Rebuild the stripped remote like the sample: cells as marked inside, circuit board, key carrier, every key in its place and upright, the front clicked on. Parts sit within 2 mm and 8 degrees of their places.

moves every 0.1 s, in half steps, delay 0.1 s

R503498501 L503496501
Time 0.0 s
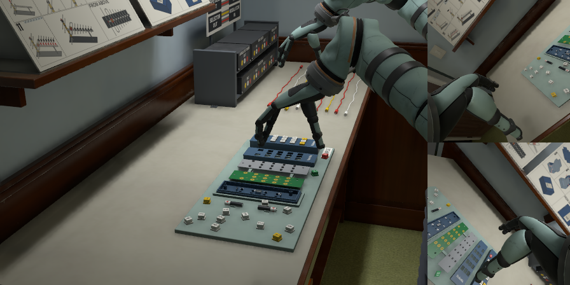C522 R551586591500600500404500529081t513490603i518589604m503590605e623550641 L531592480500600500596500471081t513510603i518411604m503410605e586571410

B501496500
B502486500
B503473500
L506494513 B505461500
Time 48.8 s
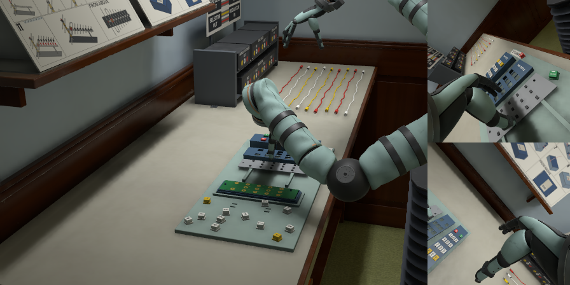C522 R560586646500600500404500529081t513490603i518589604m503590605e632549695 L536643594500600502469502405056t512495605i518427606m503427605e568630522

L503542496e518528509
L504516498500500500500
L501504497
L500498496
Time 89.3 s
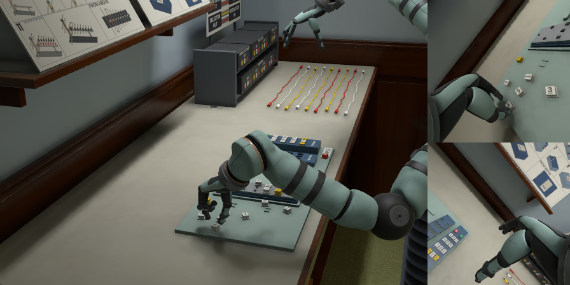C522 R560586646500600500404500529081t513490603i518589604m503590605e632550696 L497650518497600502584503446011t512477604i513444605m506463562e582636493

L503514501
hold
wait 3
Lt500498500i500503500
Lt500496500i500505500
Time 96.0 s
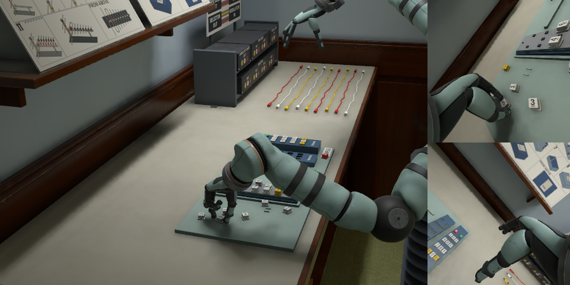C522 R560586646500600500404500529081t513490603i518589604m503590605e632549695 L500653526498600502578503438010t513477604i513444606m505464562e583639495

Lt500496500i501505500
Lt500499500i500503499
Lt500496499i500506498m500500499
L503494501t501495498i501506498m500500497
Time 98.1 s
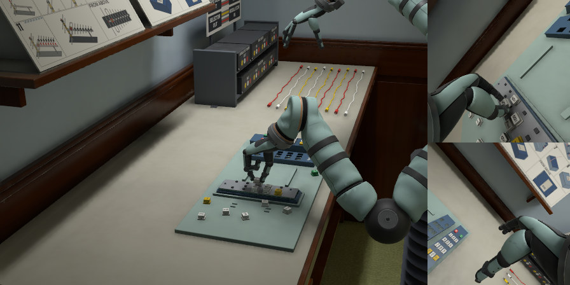C522 R560586646500600500404500529081t513490603i518589604m503590605e632550695 L522645558497600501595504468004t513473605i513451605m505463556e585645504

L502514499
L502510499
hold
hold
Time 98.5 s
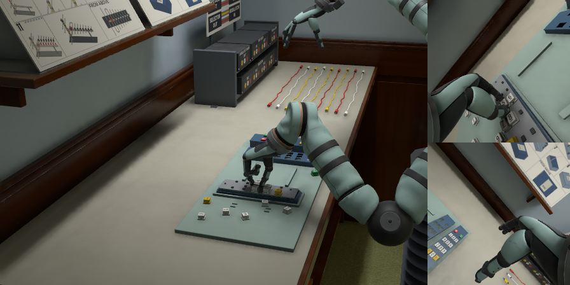C522 R560586646500600500404500529081t513490603i518589604m503590605e632550695 L522649558497600501595503468004t513473605i513451605m505463556e586646504

L502498499
hold
hold
hold
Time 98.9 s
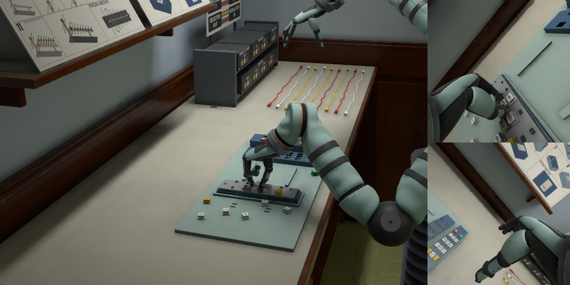C522 R560586646500600500404500529081t513490603i518589604m503590605e632550695 L522649558497600501595503468004t513473605i513451605m505463556e586647504

hold
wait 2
Lt501495498i500504499
L502498499t500498500i500501500
Lt500501500i500499500
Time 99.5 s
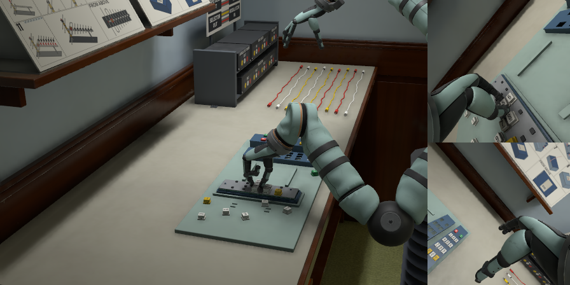C522 R560586646500600500404500529081t513490603i518589604m503590605e632550695 L522649558497600501595503468004t513473604i513450606m505463556e586647504

L502494499t500502500i500499500
L500488500t500502500i500498500
L500480500500498500500t500503500i500498500
L504470494500496500500t500504500i500496500
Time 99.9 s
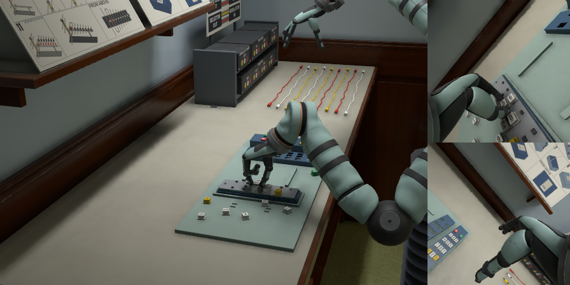C522 R560586646500600500404500529081t513490603i518589604m503590605e632550695 L521648558497600501595503468007t512475605i513448606m505463556e586646504

L507464483500492500500t500503500m500500502
L514474460500480500500t500501500m500501503
L520488439500470500500m500501503
L519496442500472500500m500501503
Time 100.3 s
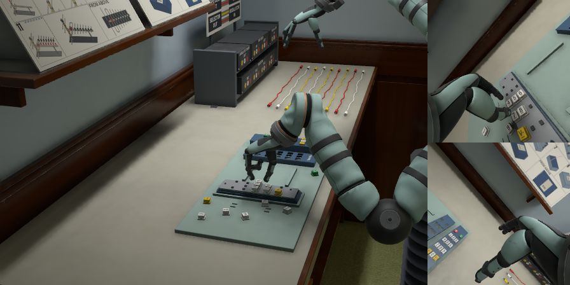C522 R560586646500600500404500529081t513490603i518589604m503590605e632550696 L524642550497600501598504482011t512478605i513445606m505464559e586645500

L516498459498478501500m500500502e514508491
L510496480m500500502e507506501
L504496494499496498500
Lm500499501
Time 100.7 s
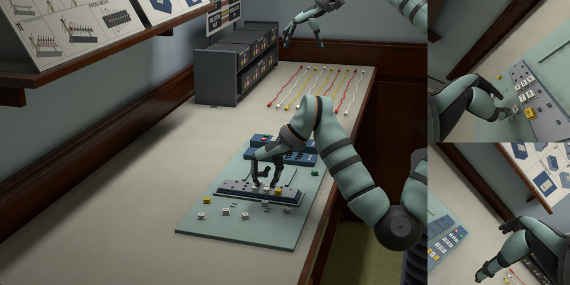C522 R560586646500600500404500529081t513490603i518589604m503590605e632550695 L526642544496600500600504492011t512478605i513445606m505464561e589646499

Lm500499501
L502502499m500499501
L502528499
L503552501
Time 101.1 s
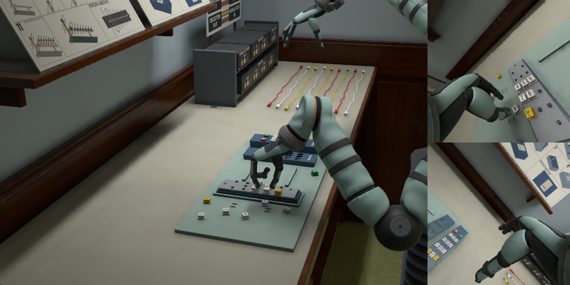C522 R560586646500600500404500529081t513490603i518589604m503590605e632549695 L525645544497600500600503493011t512478605i513445606m505463562e590647499

L503546501
L503530501
L502514499
hold
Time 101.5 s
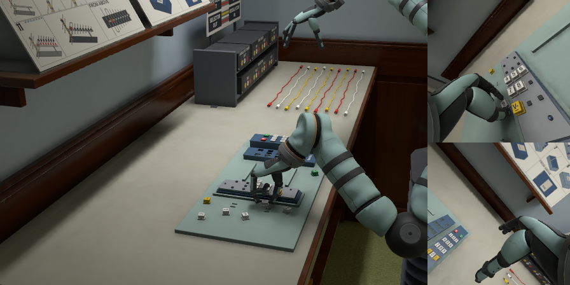C522 R560586646500600500404500529081t513490603i518589604m503590605e632550695 L525653544497600500600503492011t512478605i513445606m505463562e594650497

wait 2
Lt500494500i500506500
hold
Lt500494500i500506500
Lt500494500i500507500
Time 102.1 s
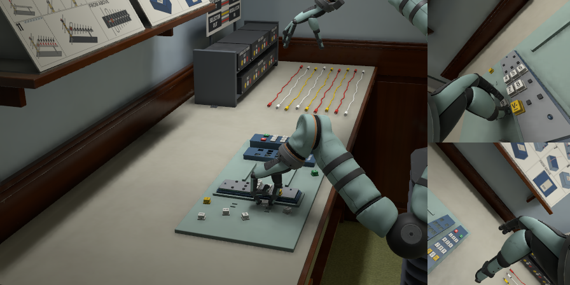C522 R560586646500600500404500529081t513490603i518589604m503590605e632550695 L525653544497600500600503492006t512474605i513448606m505463562e594650497

Lt501496499i501505499
Lt501494498i501507497m500500498
L503486501m500500497
L503468501
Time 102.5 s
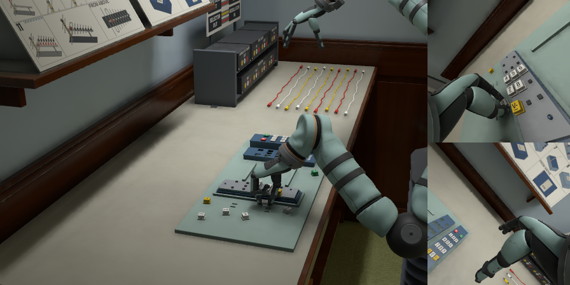C522 R560586646500600500404500529081t513490603i518589604m503590605e632550695 L526653544497600500600503492004t513473605i513451606m505463561e594649497

L505454511500504500500i501505498m500500497
L509446529500514500500
L515456550500524500500
L520478568500530500500m500500498
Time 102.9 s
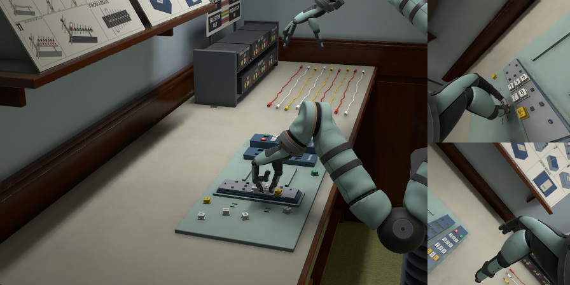C522 R560586646500600500404500529081t513490603i518589604m503590605e632550695 L526645547497600501599503488004t513473605i513450605m505463558e589647500

L519498562500528500500
L514512538500518500500
L508514516500508500500
L504508505
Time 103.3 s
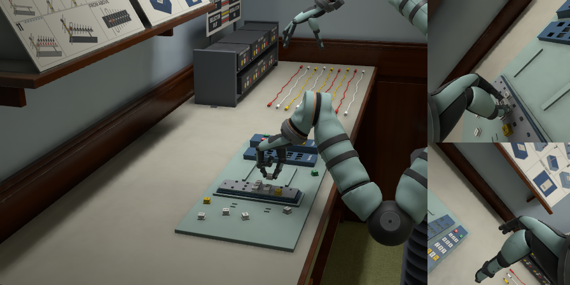C522 R560586646500600500404500529081t513490603i518589604m503590605e632550695 L530644559497600500595503470004t513473605i513450605m506463556e587647504

L503500501
hold
hold
L500506500503502501500
